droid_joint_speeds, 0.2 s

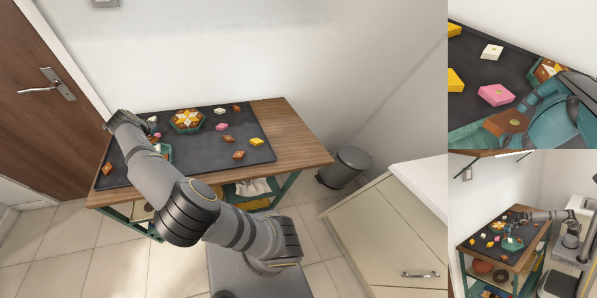R joints -83 43 -58 73 8 52 71, 500 359 69, 12 23 -97, 90 -45 0, 18, tips 13 16 104, 13 57 105, 6 37 56. Torso joints 381. Base. Camera 15 146 528, 62 -12 -77, -19 -98 0

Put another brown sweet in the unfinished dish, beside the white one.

[-0.02, 0.02, 0.01, 0.04, 0.00, -0.04, 0.05, 0.96, 0.000, 0.000, 0.000, 0.000, 0.000, 0.000, 0.000, 0.000, 0.000, 0.000, 0.000, 0.000, 0.00]
